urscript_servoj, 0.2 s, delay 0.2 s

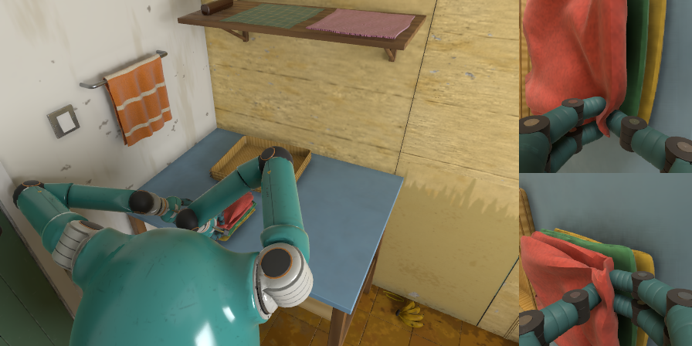R joints 125 18 -103 115 -123 91 143, 434 52 848, 67 -11 -73, -71 18 -68, 2, tips 0 -10 143, 12 10 145, -12 10 145. L joints 66 83 -61 139 -145 50 -107, 466 168 849, 60 -36 -72, -71 18 -68, 0, tips 0 8 143, 12 -7 146, -12 -8 145. Torso joints 413. Base. Camera -363 -314 1718, 77 21 -60, 24 -97 -4
servoj([2.1855, 0.3101, -1.7940, 2.0084, -2.1389, 1.5804, 2.5039]) # right
rq_move(250) # right
set_thumb([0.000, -0.010, 0.143]) # right
set_index([0.012, 0.010, 0.145]) # right
set_middle([-0.012, 0.010, 0.145]) # right
servoj([1.1565, 1.4523, -1.0594, 2.4342, -2.5343, 0.8764, -1.8689]) # left
rq_move(255) # left
set_thumb([0.000, 0.008, 0.143]) # left
set_index([0.012, -0.007, 0.146]) # left
set_middle([-0.012, -0.008, 0.145]) # left
set_torso([0.413])
set_base([0.000, 0.000, 0.0000])

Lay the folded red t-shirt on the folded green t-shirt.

servoj([2.1836, 0.3068, -1.7947, 2.0089, -2.1400, 1.5821, 2.5078]) # right
rq_move(255) # right
set_thumb([0.000, 0.018, 0.126]) # right
set_index([0.012, -0.012, 0.133]) # right
set_middle([-0.012, -0.012, 0.134]) # right
servoj([1.1533, 1.4494, -1.0608, 2.4322, -2.5378, 0.8766, -1.8692]) # left
set_thumb([0.000, -0.003, 0.138]) # left
set_index([0.012, 0.002, 0.142]) # left
set_middle([-0.012, 0.000, 0.142]) # left
